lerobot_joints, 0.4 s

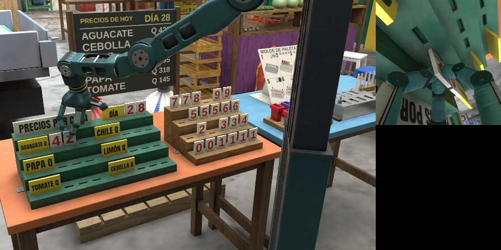R joints 8 49 37 -22 -85 -73, 645 -75 154, 23 27 -94, 31 89 33, 2, tips 0 -7 151, 12 7 153, -6 3 151. Torso joints 808. Base. Camera 60 1063 709, 14 -91 -39, -99 -16 2
{"j1.pos": 7.9, "j2.pos": 49.1, "j3.pos": 37.2, "j4.pos": -21.6, "j5.pos": -85.1, "j6.pos": -73.4, "grip.pos": 1, "thumb_x.pos": 0.0, "thumb_y.pos": -7.2, "thumb_z.pos": 150.8, "index_x.pos": 12.3, "index_y.pos": 7.1, "index_z.pos": 152.6, "middle_x.pos": -5.8, "middle_y.pos": 3.3, "middle_z.pos": 150.9, "t1.pos": 808.3, "forward.pos": 0.0, "left.pos": 0.0, "turn_left.pos": 0.0}

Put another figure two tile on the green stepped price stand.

{"j1.pos": 7.9, "j2.pos": 48.2, "j3.pos": 41.8, "j4.pos": -21.6, "j5.pos": -88.6, "j6.pos": -74.7, "grip.pos": 21, "thumb_x.pos": 0.0, "thumb_y.pos": -23.7, "thumb_z.pos": 152.4, "index_x.pos": 19.3, "index_y.pos": 11.1, "index_z.pos": 152.6, "middle_x.pos": -21.2, "middle_y.pos": 12.1, "middle_z.pos": 152.2, "t1.pos": 808.3, "forward.pos": 0.0, "left.pos": 0.0, "turn_left.pos": 0.0}
